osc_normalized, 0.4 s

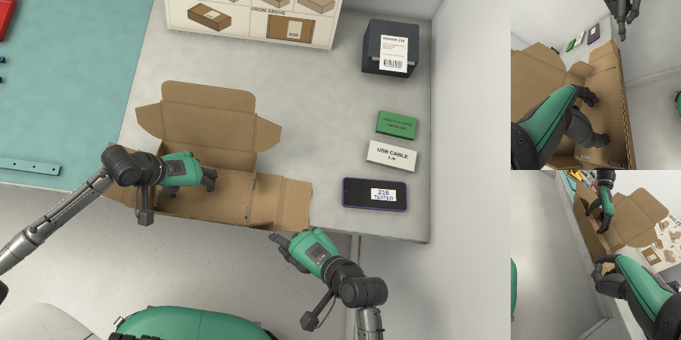R 336 -226 828, 10 10 -99, 67 73 13, 0, tips 32 78 94, 29 109 121, 5 40 64, -10 37 59, -22 38 54. L 451 22 817, 1 0 -100, -42 91 -1, 66, tips 15 -6 124, 24 -88 125, 6 -86 125, -10 -40 66, -21 -39 59. Base. Camera 149 -140 1829, 34 2 -94, 14 -99 3

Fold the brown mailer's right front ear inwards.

[0.164, 0.052, 0.058, -0.075, 0.062, -0.071, 1.00, 0.000, 0.000, 0.000, 0.000, 0.000, 0.000, 0.000, 0.000, 0.000, 0.000, 0.000, 0.000, 0.000, 0.000, 0.000, 0.000, 0.000, 0.000, 0.000, 0.000, 0.000, -0.38, 0.008, -0.003, 0.005, 0.000, 0.012, 0.005, 0.000, -0.006, 0.002, 0.000, 0.000, 0.000, 0.000, 0.000, 0.000, 0.000, 0.000, 0.000]
